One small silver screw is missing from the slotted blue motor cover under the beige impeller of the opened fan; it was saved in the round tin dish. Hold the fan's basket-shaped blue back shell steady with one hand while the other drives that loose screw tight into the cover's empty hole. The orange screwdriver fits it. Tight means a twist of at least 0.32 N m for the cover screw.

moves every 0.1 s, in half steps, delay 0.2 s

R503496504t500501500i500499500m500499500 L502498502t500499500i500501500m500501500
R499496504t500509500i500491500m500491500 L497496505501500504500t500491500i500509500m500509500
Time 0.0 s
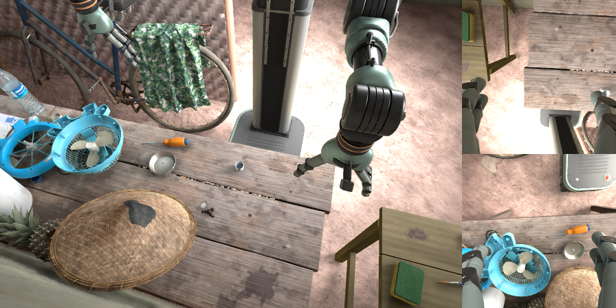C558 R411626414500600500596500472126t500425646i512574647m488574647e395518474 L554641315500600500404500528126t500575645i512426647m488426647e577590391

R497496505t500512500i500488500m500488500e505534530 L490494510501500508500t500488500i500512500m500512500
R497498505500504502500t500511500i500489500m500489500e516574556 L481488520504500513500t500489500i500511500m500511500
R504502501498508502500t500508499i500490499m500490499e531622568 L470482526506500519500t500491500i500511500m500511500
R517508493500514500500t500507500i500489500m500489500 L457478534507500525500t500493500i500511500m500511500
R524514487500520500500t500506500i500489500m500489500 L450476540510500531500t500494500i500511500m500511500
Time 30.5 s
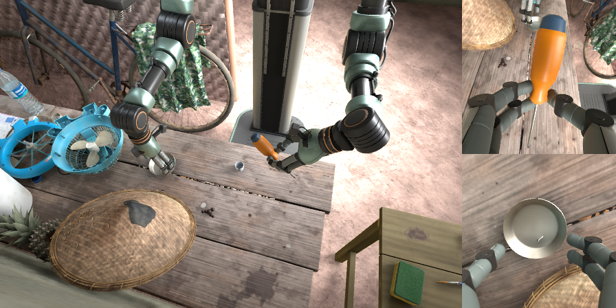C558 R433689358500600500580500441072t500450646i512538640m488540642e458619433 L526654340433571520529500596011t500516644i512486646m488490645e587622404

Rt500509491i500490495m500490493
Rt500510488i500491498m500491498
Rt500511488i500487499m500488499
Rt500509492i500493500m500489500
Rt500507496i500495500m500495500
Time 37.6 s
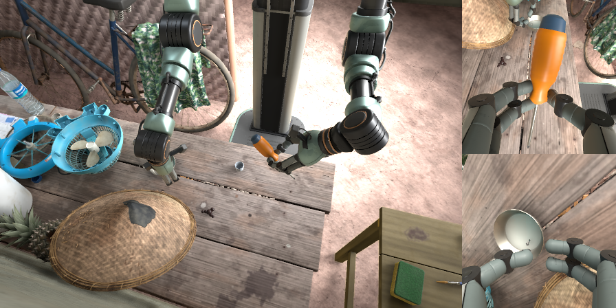C558 R441692352483595525552530420014t500484629i512515630m488515630e467610411 L526658340433571520529500596011t500516644i512486646m488490645e588625404

R500512502
hold
R501496504 L501496504
hold
hold
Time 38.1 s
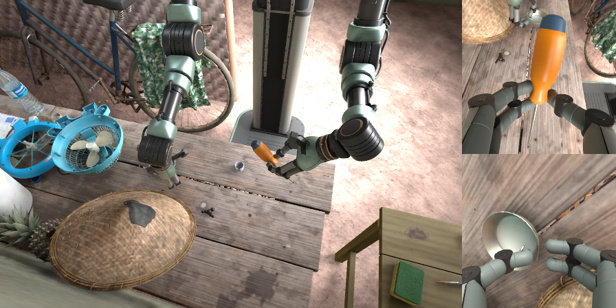C558 R441694352483595525552530420014t500484629i512515630m488515630e467615412 L526661339433571520529500596011t500516644i512486646m488490645e588629404

R499504504
R497510507502500500500
R495514507
R495512507
R497512507
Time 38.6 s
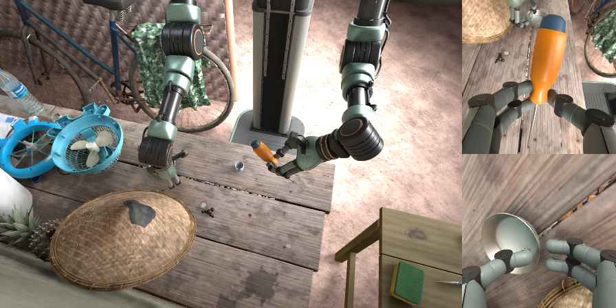C558 R440697352483595526553531421014t500484629i512515630m488515630e466614411 L526661340433571520529500596011t500516644i512486646m488490645e588629404

R497512507
R497510507
R497508505
R501504504
R501500504
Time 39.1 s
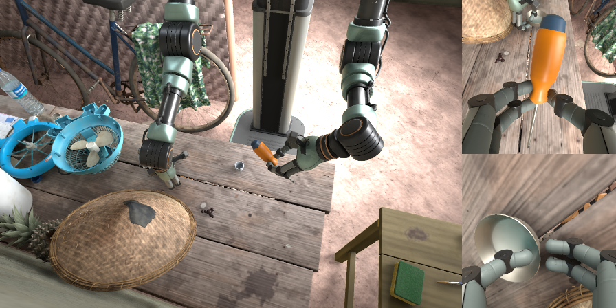C558 R439700353483595526553531421014t500484629i512515630m488515630e465613410 L526661340433571520529500596011t500516644i512486646m488490645e588629404

hold
hold
Rt500504500i500496500m500496500
Rt500505500i500495500m500495500
hold
Rt500504500i500495500m500495500
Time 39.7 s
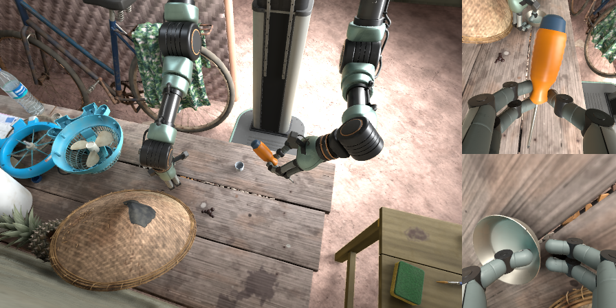C558 R439700353483595526553531421009t500487629i512513630m488512631e465613410 L526661340433571520529500596011t500516644i512486646m488490645e588629404

Rt500503500i500495500m500495500
Rt500503500i500495500m500495500
Rt500501500i500495500m500495500
Rt500501498i500499499m500499499
Rt500504496i500497497m500497497
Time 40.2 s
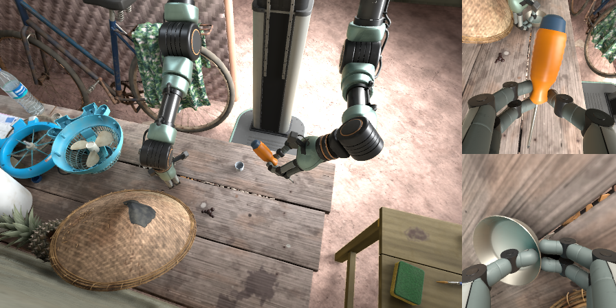C558 R439700353483595526553531421000t500490630i512507631m488507631e465613410 L526661340433571520529500596011t500516644i512486646m488490645e588629404

Rt500507494i500496496m500496496
Rt500507496
Ri500495498m500495498
hold
R500496502m500494497
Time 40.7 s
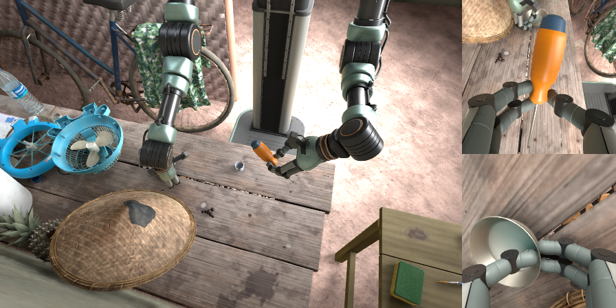C558 R439700353483595526553531421000t500491628i512506630m488507630e465613410 L526661340433571520529500596011t500516644i512486646m488490645e588629404

R500492502498500498500t500507497
R502486502493500497500
R505484503489500494500
R509482504486500490500
R515480505481500487500
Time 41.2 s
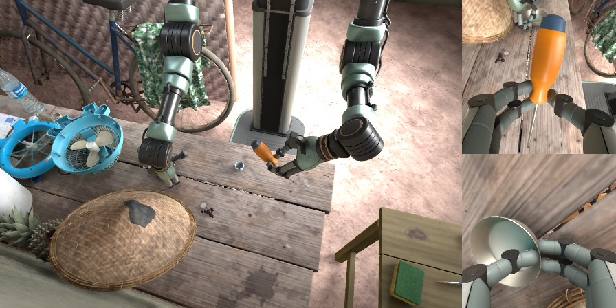C558 R440699353485596523553528420000t500492629i512506630m488507631e466617415 L526661339433571520529500596011t500516644i512486646m488490645e588629404

R521480504477500484500
R528478507475500484500
R532478508474500482500
R536478510474500482500
R538478509474500482500
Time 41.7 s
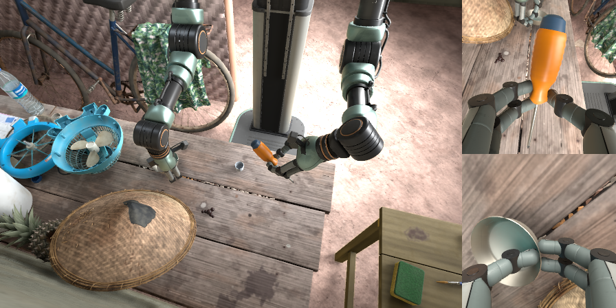C558 R445694354497600504555505417000t500492629i512507630m488507631e468626430 L526661340433571520529500596011t500516644i512486646m488490645e588629404

R537480512474500482500
R535482512472500483500
R529482513472500483500
R523482514474500482500
R515484514474500482500
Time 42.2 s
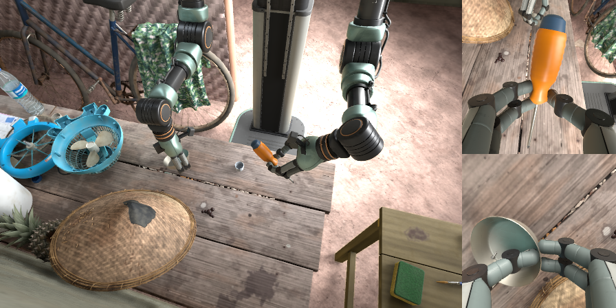C558 R455689355513597480554476419000t500492629i512507630m488507631e470632446 L526661340433571520529500596011t500516644i512486646m488490645e587629404

R507486515477500484500
R500488512481500487500
R498492511484500489500
R497494509486500492500
R497494507491500494500
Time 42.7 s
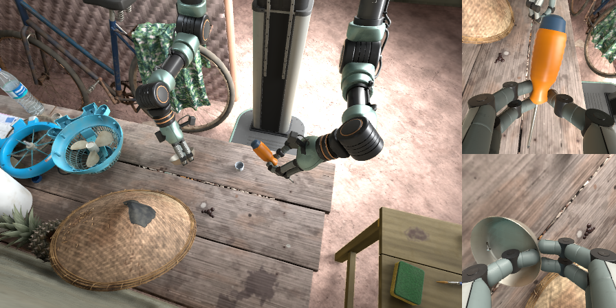C558 R458685358527588460548452427000t500492629i512507630m488507631e465633458 L526661340433571520529500596011t500516644i512486646m488490645e587629404

L500498502
hold
hold
hold
R499498504496500499500
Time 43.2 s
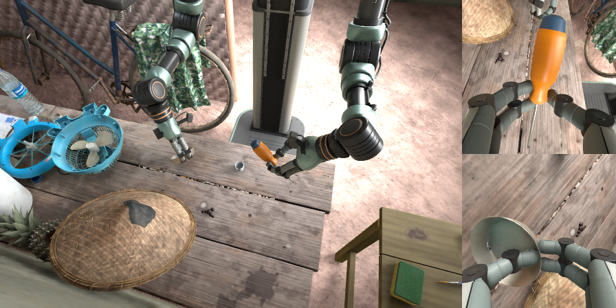C558 R457685359529585456547447429000t500492629i512507630m488507631e463633461 L526661340433571520529500596011t500516644i512486646m488490645e587629404

R497496507493500495500
R497496509491500494500
R497496507491500494500
R497498507491500494500
R496496509489500494500
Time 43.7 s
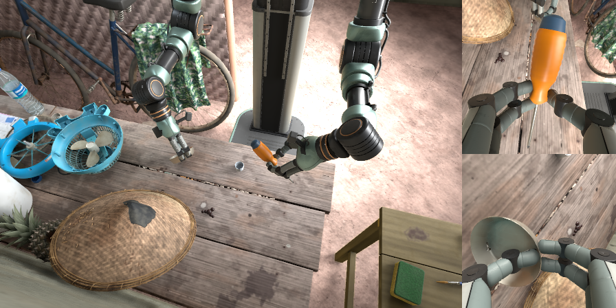C558 R457684360533581451544441433000t500492629i512507630m488507631e460632465 L526661340433571520529500596011t500516644i512486646m488490645e587629404

R496494511486500492500
R494494511486500490500
R494494511484500491500
R494494511484500491500
R494494511484500489500
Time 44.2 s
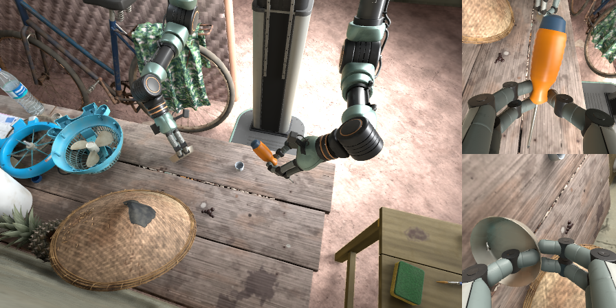C558 R456683362538572442540431440000t500492629i512507630m488507631e455631471 L526661340433571520529500596011t500516644i512486646m488490645e587629404

R494496511486500488500
R494496513486500490500
R494496511484500491500
R494494513484500491500
R492494514484500491500
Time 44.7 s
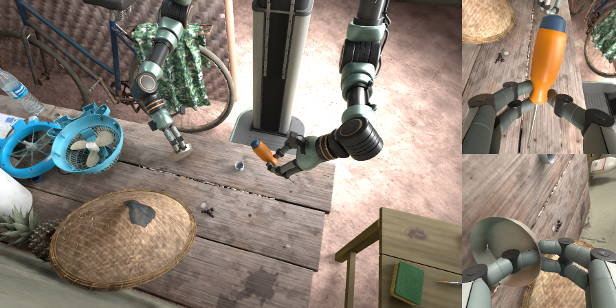C558 R454682364544560433533420450000t500492629i512507630m488507631e451629477 L526661340433571520529500596011t500516644i512486646m488490645e587629404

R492494514484500491500
R492494514486500490500
R494496511486500490500
R494496511484500491500
R494496513484500491500
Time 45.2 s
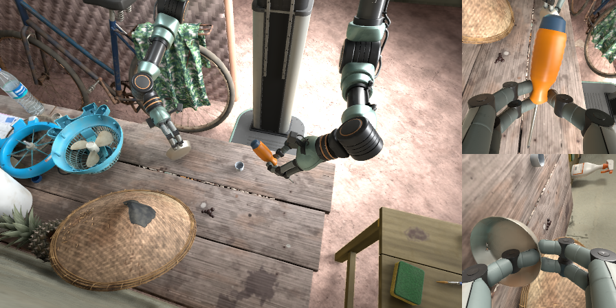C558 R452681367549546426526411461000t500492629i512507630m488507631e448627481 L526661340433571520529500596011t500516644i512486646m488490645e587629404

R494496513486500490500
R494496513486500488500
R494498513484500489500
R494498511486500490500
R494498511486500492500
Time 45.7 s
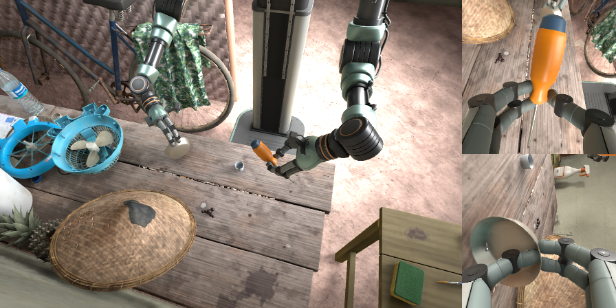C558 R450680370553529420516404476000t500492629i512507631m488507631e447626482 L526661340433571520529500596011t500516644i512486646m488490645e587629404

R494498509489500494500
R496498509491500496500
R499496506493500495500
R499498506495500497500
hold
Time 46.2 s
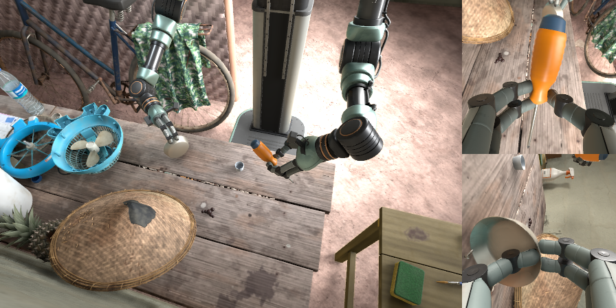C558 R448680372554520418511402483000t500492629i512507631m488507631e446626481 L526661340433571520529500596011t500516644i512486646m488490645e587629404

R500498502498500500500
hold
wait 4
R504498501
hold
R502498502
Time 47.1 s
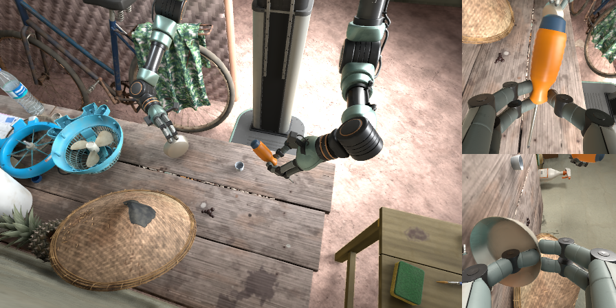C558 R448680372554518418511402485000t500492629i512507631m488507631e446626481 L526661340433571520529500596011t500516644i512486646m488490645e587629404

hold
hold
R507494493507500503500
R511488484511500506500
R516484477518500511500
R517482472525498516500
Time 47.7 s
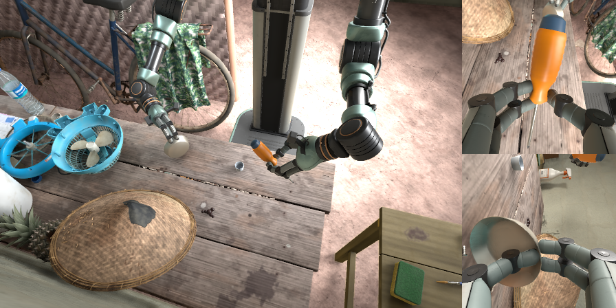C558 R450679370554523419513403481000t500492629i512507631m488507631e447626481 L526661340433571520529500596011t500516644i512486646m488490645e587629404

R507488472530498521500
R495494474535500526500
R484502480540500527500i500494496m500493495
R480504481540500527500
R478506482541502527500
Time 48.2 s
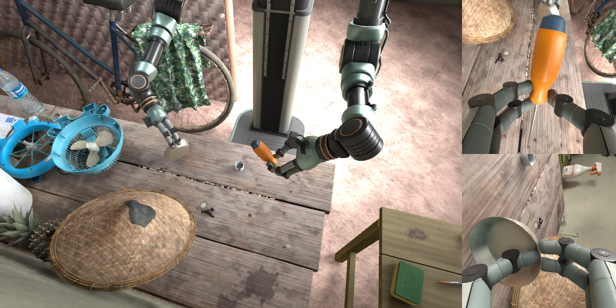C558 R451677364548551428528414458000t500492629i512507631m488507631e446627478 L526661340433571520529500596011t500516644i512486646m488490645e587629404

R481508483541502527500
R479510484541500527500
R479512484542500529500
R481516485540500527500
R481518487540500527500
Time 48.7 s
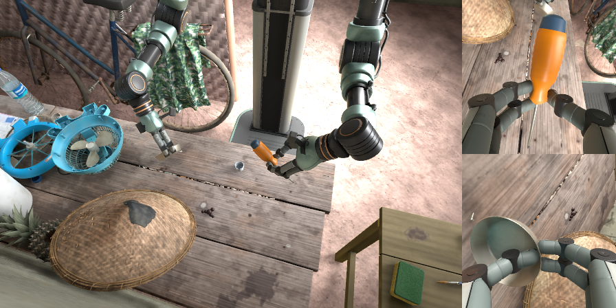C558 R444681360531583453546444431000t500492629i512506630m488507631e450630461 L526661340433571520529500596011t500516644i512486646m488490645e587629404

R480522489540500527500
R482526489540500527500
R482528489541500527500
R482528489542500529500
R482528489538500528500
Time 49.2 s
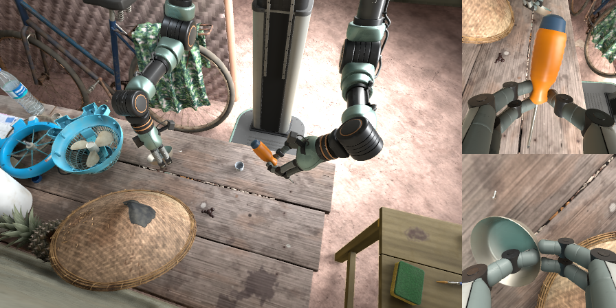C558 R438689357507599491555488417000t500492629i512506630m488507631e459628438 L526661340433571520528500596011t500516644i512486646m488490645e587629404

R484526491533500525500
R487522494528500519500
R489520498521500515500
R494520499512500510500
R498520500505500505500
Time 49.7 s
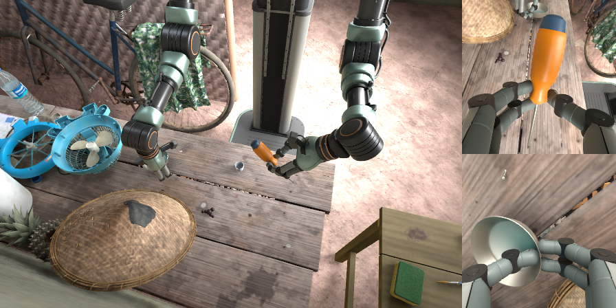C558 R434696355488597519554523419000t500492629i512506630m488507631e462619418 L526661339433571520528500596011t500516644i512486646m488490645e587629404

R500516502
R500512502
R500506502
hold
hold
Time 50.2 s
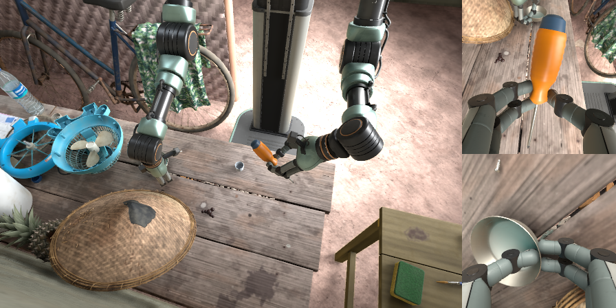C558 R433700355486597522553526420000t500492629i512506630m488507631e462616414 L526661340433571520529500596011t500516644i512486646m488490645e587629404

Lt500476488i500523489m500509497
hold
R499498504
hold
hold
hold
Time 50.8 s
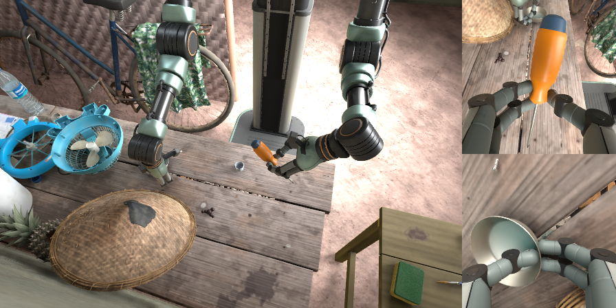C558 R433700355486597522553526419000t500492629i512506630m488507631e462616415 L526661340433571520529500596011t500516644i512486646m488490646e587629404

Rt500503499i500497499m500496498 L501502506496504503500
Rt500501500i500499500m500499500 L500506510491510504500
Rt500498500i500502500m500502500 L499512516485516505500
Rt500497500i500503500m500503500 L498516523479522506500
Rt500496499i500504499m500504499 L499522529475526507500
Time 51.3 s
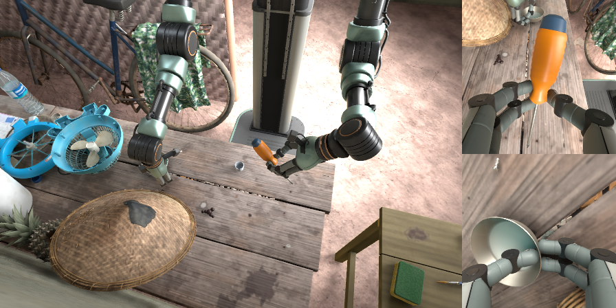C558 R433700355486597522553526419001t500490630i512508631m488508631e462616415 L526663342432571520537508593011t500516644i512486646m488490646e588630405

R500496502t500495500i500506500m500506500 L500526533471532509500
R502486500 L500528535467534510500
R504474497m500503500 L498528535465534510500
R508466497 L498528535467534510500
R508466501498502500500 L500528533467534510500
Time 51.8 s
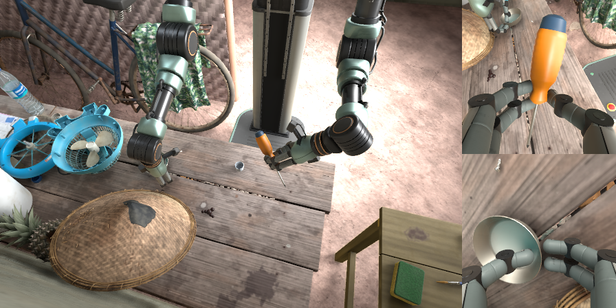C558 R433698354486597522553526419012t500485630i512514631m488514631e462617415 L526670349432571520557533575011t500516644i512486646m488490646e588632414

R514472512496510499500 L500528533467534510500
R519484529491516496500 L498528535467536510500
R524492544487524494500 L498528535467536510500
R528494554482528493500 L500528535467534510500
R531496557482530493500 L500528535467534510500
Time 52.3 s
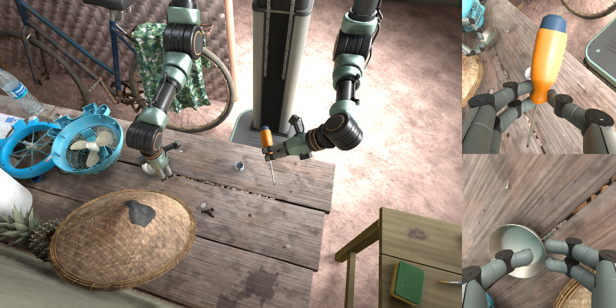C558 R438692359490598517544519413012t500485630i512514631m488514631e465624425 L525678357432571521572557540011t500516644i512486646m488490646e587633422

R531498557482530493500 L498528533467534510500
R528500552484528493500 L497528531467534510500
R525504546487524494500 L499528531469532508500
R521514537491516496500 L501524528473528507500
R516524530493510497500 L500518524477524506500
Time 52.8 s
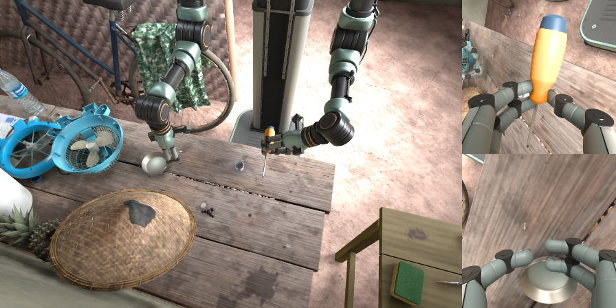C558 R445692372499600503521503402012t500485630i512514631m488514631e469632447 L525686366432571520572569499011t500516644i512486646m488490646e587634429

R508526521 L499512516485516505500
R502524514 L500508510491510504500
R501512506 L501502506494506501500
hold
L500498502500500500500
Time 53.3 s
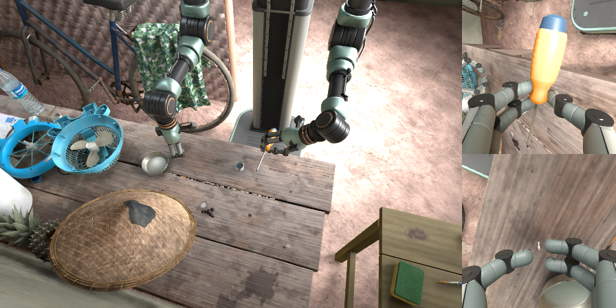C558 R448698377500600500517500401012t500485630i512514631m488514631e470633453 L525689370433571520568570480011t500516644i512486646m488490646e587633433

hold
R500498502500502500500 L500498500
R500500500500506500500
R500500500500510500500
R498498500500516500500
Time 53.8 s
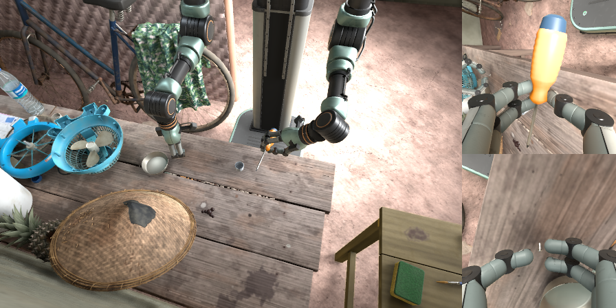C558 R448698377500600500515500401012t500485630i512514631m488514631e470633453 L525689370432571520568571480011t500516644i512486646m488490646e586633433

R498498502500520500500
R496500503500526500500
R496500503500532500500
R496500503498536500500
R498500502498536500500 Lt500477488m500510496
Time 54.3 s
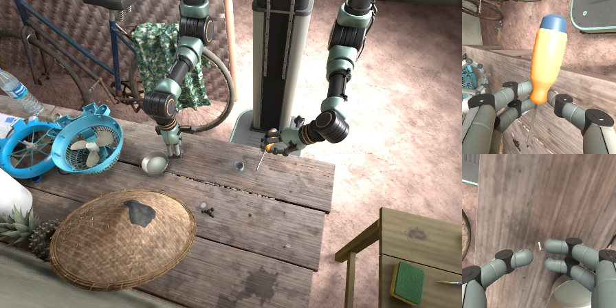C558 R447698377500600501495501400012t500485630i512514631m488514631e469633453 L525689370432571520568571480011t500516644i512486646m488490646e586633433

R498502502500536500500
R498500500500536500500
R496500501500536500500
R496500503500534500500
R498500502500532500500
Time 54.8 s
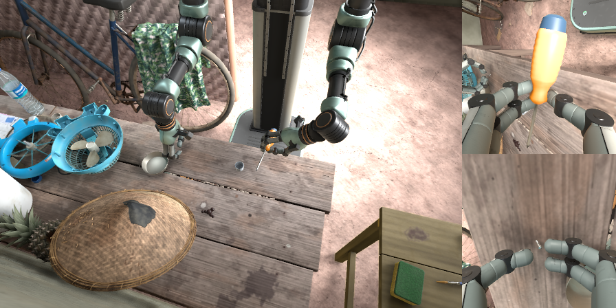C558 R446699377500600500459500409012t500485630i512514631m488514631e469633453 L525689370432571520568571480011t500516644i512486646m488490646e586633433

R498500502500530500500
R498500502500524500500
R498500502500518500500
R498502502500510500500
R498504500
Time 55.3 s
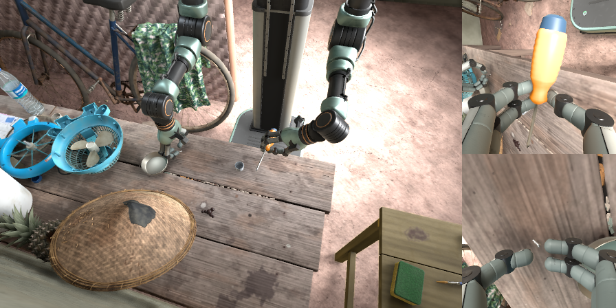C558 R445700377500600500440500420012t500485630i512514631m488514631e468633453 L525689370432571520568571480011t500516644i512486646m488490646e586633433

R500506500500502502500
R500506502
hold
hold
hold
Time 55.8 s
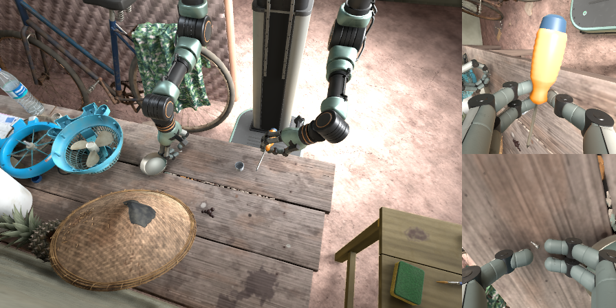C558 R445701377500600500439500421012t500485630i512514631m488514631e468633453 L525689370432571520568571480011t500516644i512486646m488490646e586633433

hold
hold
R502498500
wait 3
R500500500
hold
R500502502
hold
hold
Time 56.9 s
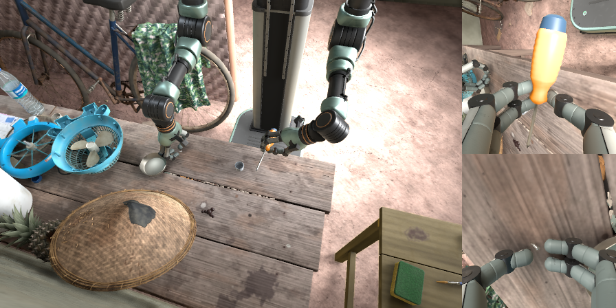C558 R445702377500600501439500421012t500485630i512514631m488514631e468633452 L525689370432571520568571480011t500516644i512486646m488490646e586633433

hold
Rt500506500i500495500m500495500
R500500502
Rt500506500i500495500m500495500
Rt500504500i500495500m500495500
Rt500503500i500495500m500495500
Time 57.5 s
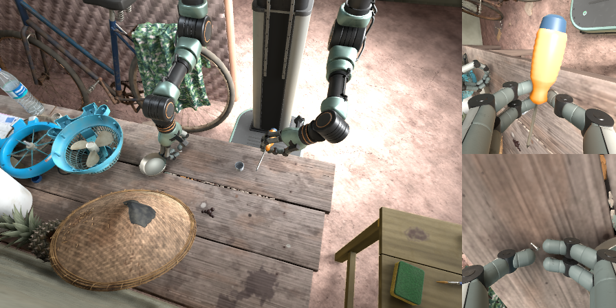C558 R445702377500600500439500421004t500490630i512510631m488510631e468633453 L525689370432571520568571480011t500516644i512486646m488490646e586633433

Rt500503500i500495500
Rt500500499i500499499m500500499
Rt500502497i500498498m500500498
Rm500500499
Rt500503498i500497498m500498499
